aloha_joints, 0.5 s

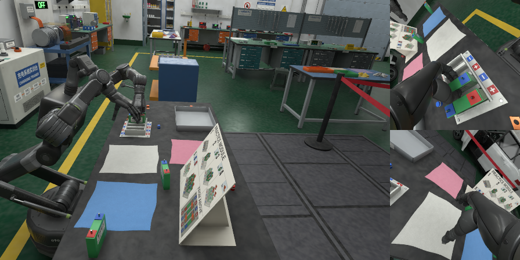R joints 145 61 -81 121 -85 98 -119, 447 -233 1005, 0 0 -100, 100 0 0, 96, tips 15 -12 123, 21 106 124, 4 106 125, -13 107 122, -28 104 102. L joints 136 44 -100 111 124 -65 -25, 448 90 881, 0 13 -99, -3 99 13, 24, tips 15 -28 124, 24 -67 125, 6 -67 125, -10 -43 56, -22 -42 51. Torso joints 101. Base. Camera 675 -1367 1513, 9 90 -44, 100 -6 8
[2.372, 0.770, -1.750, 1.942, 2.166, -1.129, -0.437, 0.25, 0.015, -0.028, 0.124, 0.024, -0.067, 0.125, 0.006, -0.067, 0.125, -0.010, -0.043, 0.056, -0.022, -0.042, 0.051, 2.528, 1.057, -1.407, 2.108, -1.482, 1.713, -2.083, 1.00, 0.015, -0.012, 0.123, 0.021, 0.106, 0.124, 0.004, 0.106, 0.125, -0.013, 0.107, 0.122, -0.028, 0.104, 0.102, 0.101, 0.000, 0.000, 0.000]

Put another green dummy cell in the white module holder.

[2.377, 0.769, -1.745, 1.939, 2.172, -1.138, -0.437, 0.28, 0.015, -0.027, 0.123, 0.024, -0.068, 0.125, 0.006, -0.069, 0.125, -0.010, -0.044, 0.055, -0.021, -0.042, 0.051, 2.528, 1.057, -1.406, 2.108, -1.482, 1.714, -2.083, 1.00, 0.015, -0.012, 0.123, 0.021, 0.106, 0.124, 0.004, 0.106, 0.125, -0.013, 0.107, 0.122, -0.028, 0.104, 0.102, 0.101, 0.000, 0.000, 0.000]
